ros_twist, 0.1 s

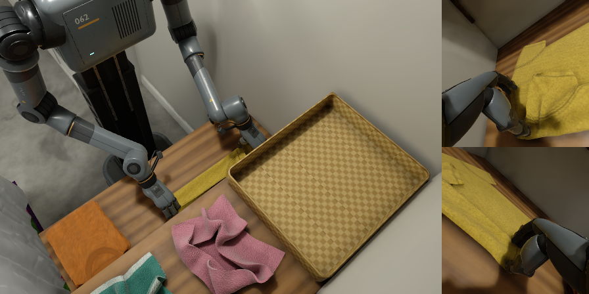R 437 -100 801, 9 1 -100, 99 8 9, 40, tips 17 19 123, 26 75 124, 6 75 125, -15 75 121. L 468 265 825, -3 -1 -100, -96 -27 3, 82, tips 16 2 124, 28 -96 125, 6 -96 124, -17 -96 121. Base. Camera 875 -259 2010, -37 33 -87, 64 77 2

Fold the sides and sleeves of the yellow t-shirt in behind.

right_twist: {linear: {x: 0.000, y: 0.000, z: 0.020}, angular: {x: 0.00, y: 0.00, z: 0.00}}
right_gripper: {position: 0.039}
right_thumb: {thumb_x: 0.000, thumb_y: 0.000, thumb_z: 0.000}
right_index: {index_x: 0.000, index_y: 0.000, index_z: 0.000}
right_middle: {middle_x: 0.000, middle_y: 0.000, middle_z: 0.000}
right_ring: {ring_x: 0.000, ring_y: 0.000, ring_z: 0.000}
left_twist: {linear: {x: 0.026, y: -0.032, z: 0.029}, angular: {x: -0.01, y: -0.08, z: -0.17}}
left_gripper: {position: 0.081}
left_thumb: {thumb_x: 0.000, thumb_y: 0.000, thumb_z: 0.000}
left_index: {index_x: 0.001, index_y: 0.022, index_z: 0.000}
left_middle: {middle_x: 0.000, middle_y: 0.012, middle_z: 0.000}
left_ring: {ring_x: 0.000, ring_y: 0.000, ring_z: 0.000}
cmd_vel: {linear: {x: 0.000, y: 0.000}, angular: {z: 0.00}}
